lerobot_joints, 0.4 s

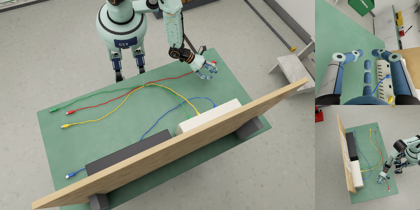R joints -34 43 117 -28 -50 62, 434 438 94, 44 78 -45, 86 -23 45, 25, tips 0 -20 146, 18 10 146, -18 10 147. Torso joints 277. Base. Camera 972 -43 1018, -40 13 -91, 22 97 4
{"j1.pos": -34.1, "j2.pos": 43.3, "j3.pos": 117.3, "j4.pos": -28.2, "j5.pos": -49.8, "j6.pos": 61.8, "grip.pos": 18, "thumb_x.pos": 0.0, "thumb_y.pos": -20.3, "thumb_z.pos": 146.2, "index_x.pos": 18.0, "index_y.pos": 10.4, "index_z.pos": 146.2, "middle_x.pos": -17.6, "middle_y.pos": 10.5, "middle_z.pos": 146.6, "t1.pos": 277.3, "forward.pos": 0.0, "left.pos": 0.0, "turn_left.pos": 0.0}

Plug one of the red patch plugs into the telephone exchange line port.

{"j1.pos": -30.7, "j2.pos": 43.7, "j3.pos": 116.3, "j4.pos": -53.4, "j5.pos": -50.9, "j6.pos": 68.9, "grip.pos": 18, "thumb_x.pos": 0.0, "thumb_y.pos": -20.3, "thumb_z.pos": 146.0, "index_x.pos": 18.1, "index_y.pos": 10.5, "index_z.pos": 146.2, "middle_x.pos": -17.3, "middle_y.pos": 10.0, "middle_z.pos": 146.5, "t1.pos": 277.3, "forward.pos": 0.0, "left.pos": 0.0, "turn_left.pos": 0.0}
